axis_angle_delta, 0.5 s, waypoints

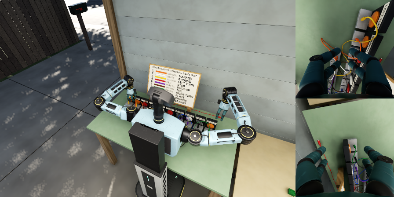R 438 -345 220, -1 1 -100, -99 14 1, 90, tips 19 -52 131, 19 54 131, -19 55 131, -19 -55 131. L 326 418 196, 0 0 -100, 98 18 0, 19, tips 19 18 131, 19 -17 131, -19 -18 131, -19 17 131. Base. Camera -520 -313 1154, 63 41 -66, 49 -87 -9

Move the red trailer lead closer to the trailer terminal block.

right position: 12.3 1.8 -1.8; rotation: 0.38 -0.15 0.91 6.5; gripper: 4.2; thumb: 0.0 2.6 -2.0; index: 0.0 -2.6 -1.9; middle: 0.0 -2.6 -1.9; ring: 0.0 2.6 -1.9
left position: 0.0 0.0 0.0; rotation: -0.30 -0.95 0.06 0.3; gripper: 1.9; index: 0.0 -0.1 0.0; middle: 0.0 0.0 0.0; ring: 0.0 0.0 0.0
base: 0.1 0.0 0.0
